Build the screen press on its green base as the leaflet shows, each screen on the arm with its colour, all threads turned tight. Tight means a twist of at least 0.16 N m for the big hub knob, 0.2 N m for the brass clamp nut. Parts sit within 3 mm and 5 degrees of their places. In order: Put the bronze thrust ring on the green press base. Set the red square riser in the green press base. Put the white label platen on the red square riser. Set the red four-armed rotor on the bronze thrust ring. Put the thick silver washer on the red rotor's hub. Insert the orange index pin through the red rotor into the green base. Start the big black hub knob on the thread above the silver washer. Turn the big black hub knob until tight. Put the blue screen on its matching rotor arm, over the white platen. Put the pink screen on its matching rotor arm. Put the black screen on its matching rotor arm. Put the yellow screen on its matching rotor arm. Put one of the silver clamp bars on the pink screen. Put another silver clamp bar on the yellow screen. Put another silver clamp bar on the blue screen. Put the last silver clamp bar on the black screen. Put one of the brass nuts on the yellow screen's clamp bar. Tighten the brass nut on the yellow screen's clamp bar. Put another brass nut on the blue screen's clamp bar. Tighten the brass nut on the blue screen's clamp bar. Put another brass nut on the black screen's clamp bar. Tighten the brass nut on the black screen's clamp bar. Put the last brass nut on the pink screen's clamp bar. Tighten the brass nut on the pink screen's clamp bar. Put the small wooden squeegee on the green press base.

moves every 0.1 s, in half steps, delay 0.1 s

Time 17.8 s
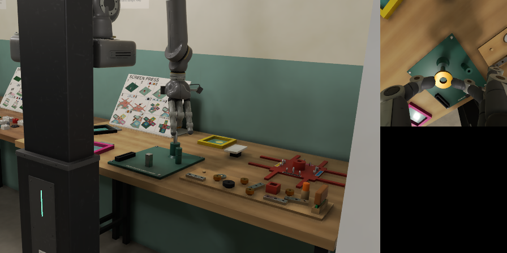C513 R491579607501600499525499403032t500470658i530608671m500526660r470595676e474413610

hold
R502502501
R503504503e496506509
R501508504e494510514
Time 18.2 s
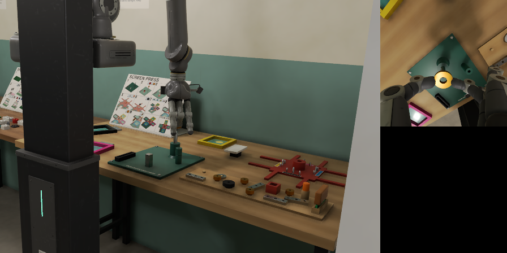C513 R491580607501600500525500403032t500470658i530608671m500526660r470595676e474413609

R501510502e496512514
R500510500e496512514
R500510500502500499500
R500510500
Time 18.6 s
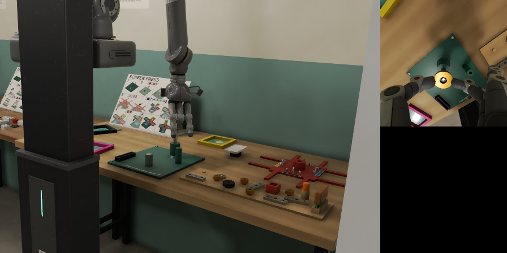C513 R491582607501600500525500403032t500470658i530608671m500526660r470595676e473415613

R500510500
R500510500
R500510500
R500510500
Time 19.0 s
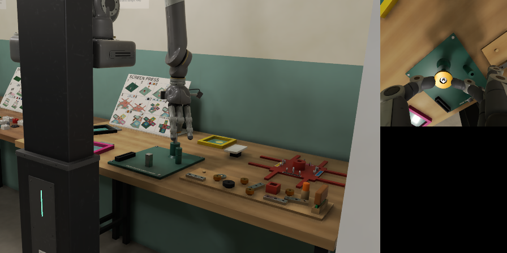C513 R491584607501600501525500403032t500470658i530608671m500526660r470595676e473418616

R500510500
R500510500
R500510500
R502510499
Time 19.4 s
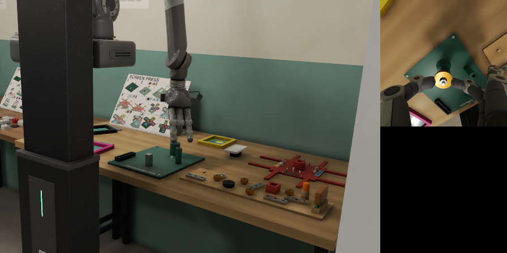C513 R491587607501600501525500403032t500471658i530608671m500526660r470595676e472421618

R500510500
R500510500
R500510500
R500510500
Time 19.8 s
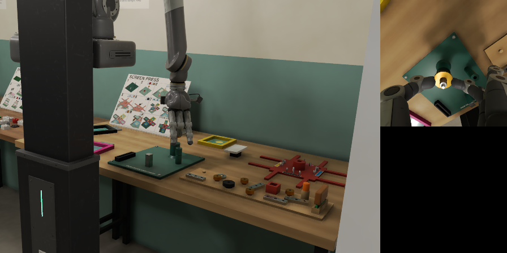C513 R491589607501600501524500403032t500470658i530608671m500526660r470595676e472424621

R500512500
R500512500
R500510500
R500510500
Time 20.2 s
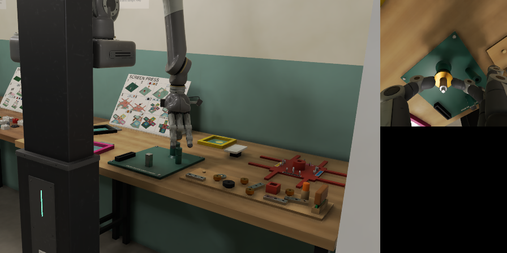C513 R491592607501600501524500403032t500471658i530608671m500526660r470595676e471427623

R500510500
R500510500
R500510500
R500510500
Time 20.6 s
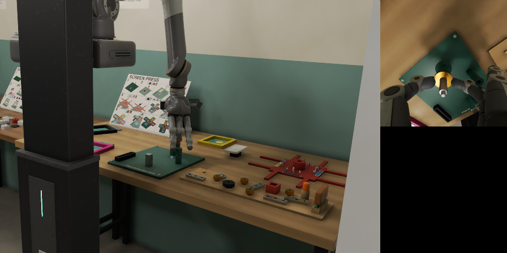C513 R491594607501600501525500403032t500471658i530608671m500526660r470595676e471430625

R500510500
R500508500
R500500500
hold
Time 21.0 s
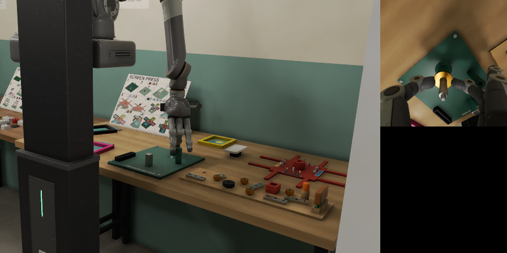C513 R491596607501600501525500403032t500470658i530608671m500526660r470595676e471432627

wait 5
Rt500503499m500495498
Rt500499500m500501500
Rt500498500m500502500
Rt500497500m500503500
Rt500496500i500506496m500504500r500510495
Rt500497500i500507495r500519489
Rt500499500m500502500r500520488
Ri500510492r500518488
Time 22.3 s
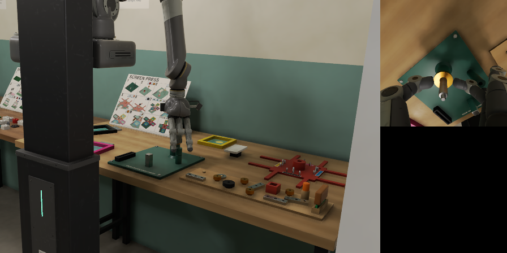C513 R491596607501600501525500403040t500467658i530612668m500530660r470608669e471432627

R500484500i500509492
R500458500i500509493r500507494
R500438500i500509492
R498430499i500507494r500503498
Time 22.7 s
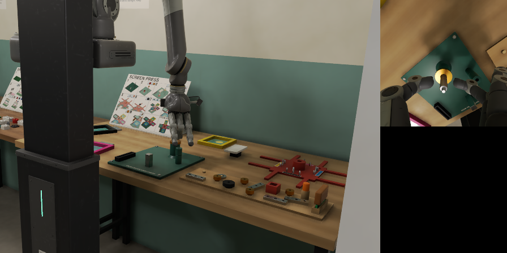C513 R491589607501600501524500403040t500467658i530618663m500531660r470622659e471427624

R500434500
R502448499i500504497
R501468498i500502498e489470478
R498488501e491490496
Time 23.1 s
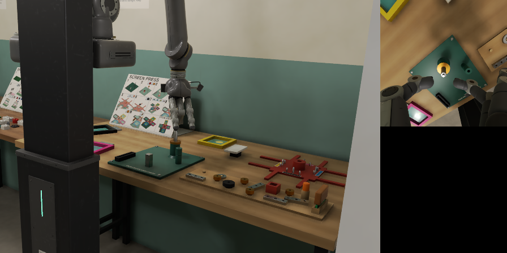C513 R492576607501600501525500403040t500467658i530624658m500531660r470625657e471411610

Re497500503
hold
hold
B500500502
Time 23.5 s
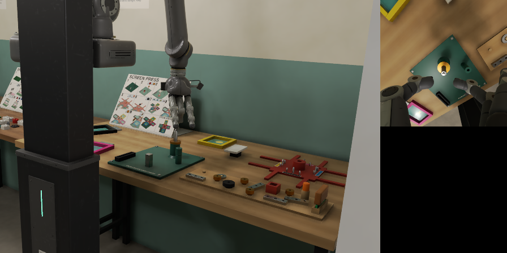C513 R491576607501600501524500403040t500467658i530625657m500531660r470625657e470410609

R500500500 B500500508
B500500516
B500500524
B500500533
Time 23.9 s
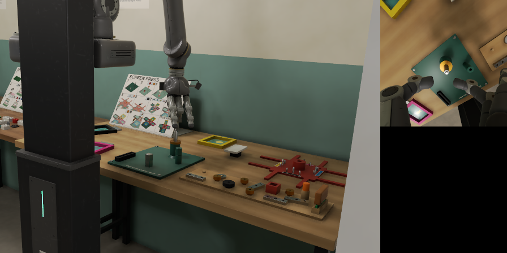C513 R489576610501600501528500404040t500467658i530625657m500531660r470625657e468410611

B500500541
R498500501 B500500547
B500500554
B500500560
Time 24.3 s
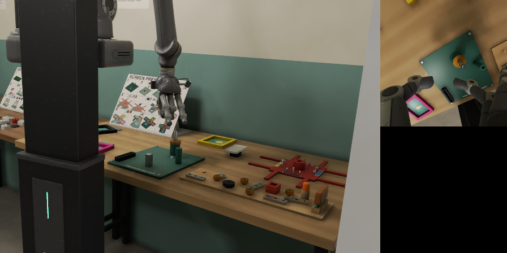C513 R479576618501600501540500408040t500467658i530625657m500531660r470625657e459410616

B500500566
B500500570
B500500574
B500500577
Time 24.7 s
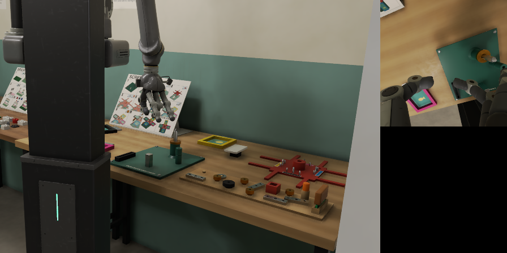C513 R461576629501600501558500419040t500467658i530625657m500531660r470625657e443410623

R498500501 B500500579
B500500580
B500500581
B500500581
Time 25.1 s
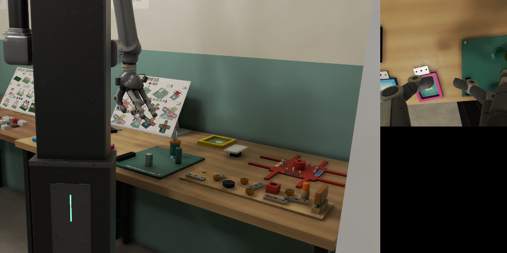C513 R437576637500600501576500435040t500467658i530625657m500531660r470625657e422410626

B500500580
B500500577
B500500574
B500500570
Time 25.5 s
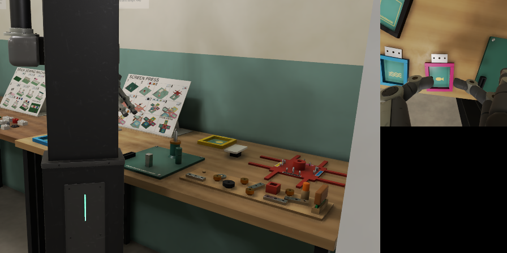C513 R413576638500600501590500455040t500467658i530625657m500531660r470625657e400410624

B500500566
B500500560
B500500554
R502498501 B500500548
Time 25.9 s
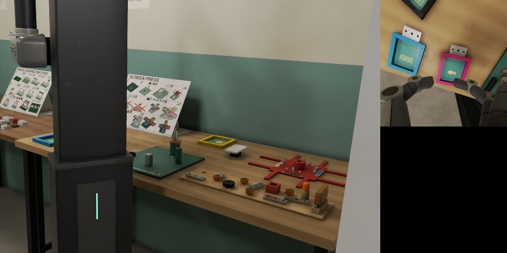C513 R394576635500600501597500474040t500467658i530625657m500531660r470625657e383410618

B500500541
B500500533
B500500525
B500500516
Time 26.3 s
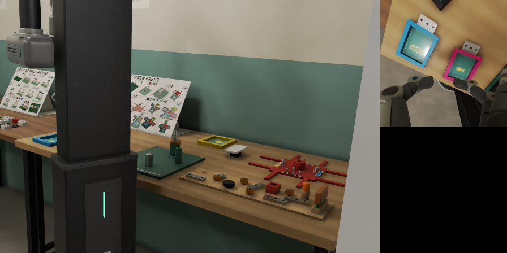C513 R383575631500600501599500486040t500467658i530625657m500531660r470625657e373410613

R502500501 B500500508
B496500499
B486500488
R501500498 B472501476
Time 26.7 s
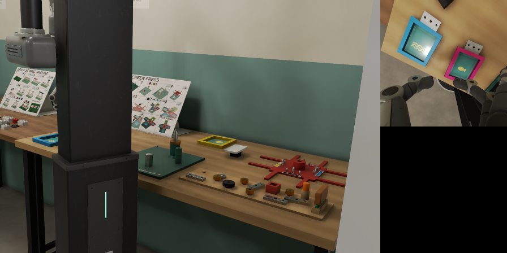C513 R382576630500600501599500487040t500467658i530625657m500531660r470625657e372410611

B459501466
R506496498 B449502459
B443502454
B441503452
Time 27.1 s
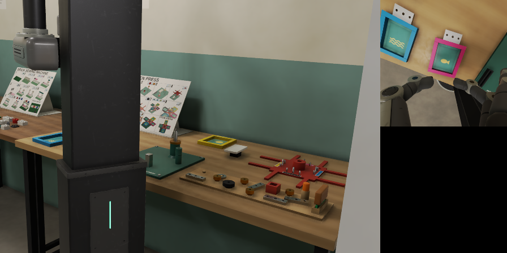C513 R404576618500600501597500476040t500467658i530625657m500531660r470624657e388410602

B442503453
B447502458
B455502465
B466501472
